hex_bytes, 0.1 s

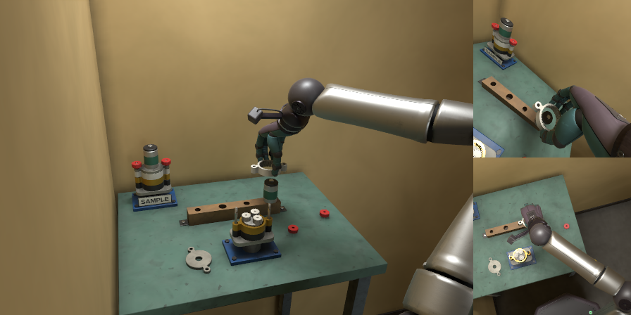R 91 425 849, 0 100 1, -37 -1 93, 52, tips 15 14 124, 21 81 125, 4 81 125, -12 75 122, -28 77 109. Base. Camera 585, 1 43 90, 100 -2 0

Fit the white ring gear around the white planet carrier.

8EF6FB7FF8028007C79C1800800800800800800800800800800800800800800800800800800
